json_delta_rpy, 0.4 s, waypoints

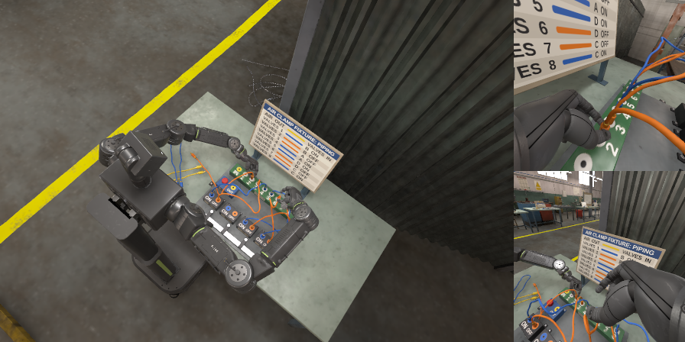R 372 -421 435, -15 55 -82, 97 26 0, 14, tips 12 21 104, 13 58 105, 5 36 62, -8 34 56, -18 32 50. L 506 -206 85, -55 -54 -63, -76 64 12, 3, tips 13 -28 105, 13 -49 105, 6 -38 53, -8 -36 47, -18 -35 42. Base. Camera -120 -539 1652, 38 19 -90, 62 -78 10

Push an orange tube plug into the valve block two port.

{"right": {"position": {"x": 0.0, "y": 0.0, "z": -0.1}, "rotation": {"roll": -0.1, "pitch": 0.0, "yaw": 0.0}, "grip": 0.19, "thumb": {"thumb_x": -0.9, "thumb_y": 0.1, "thumb_z": -0.1}, "index": {"index_x": -0.1, "index_y": -0.3, "index_z": -0.1}, "middle": {"middle_x": 0.8, "middle_y": 0.4, "middle_z": -0.8}, "ring": {"ring_x": -0.1, "ring_y": 0.8, "ring_z": -1.7}, "little": {"little_x": 0.2, "little_y": -0.1, "little_z": 0.0}}, "left": {"position": {"x": 1.8, "y": -1.7, "z": -1.1}, "grip": 0.00, "thumb": {"thumb_x": 4.1, "thumb_y": -27.2, "thumb_z": -12.1}, "index": {"index_x": 4.9, "index_y": 24.5, "index_z": -12.3}, "ring": {"ring_x": -0.1, "ring_y": -0.2, "ring_z": 0.0}, "little": {"little_x": 0.3, "little_y": 0.0, "little_z": -0.1}}}
